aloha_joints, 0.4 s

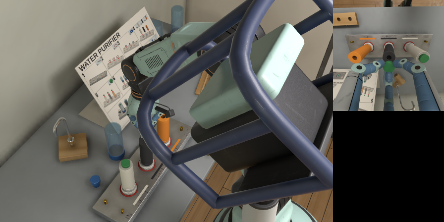R joints 14 11 119 2 45 -75, 385 -94 229, -1 0 -100, 50 86 -1, 23, tips 0 -19 146, 17 10 145, -17 11 146. Torso joints 302. Base. Camera -69 547 1189, 34 -57 -75, -86 -50 0
[0.239, 0.187, 2.069, 0.030, 0.794, -1.301, 0.16, 0.000, -0.019, 0.146, 0.017, 0.010, 0.145, -0.017, 0.011, 0.146, 0.302, 0.000, 0.000, 0.000]

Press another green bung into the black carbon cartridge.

[0.240, 0.190, 2.072, 0.043, 0.783, -1.314, 0.06, 0.000, -0.016, 0.145, 0.009, 0.008, 0.142, -0.010, 0.008, 0.143, 0.302, 0.000, 0.000, 0.000]
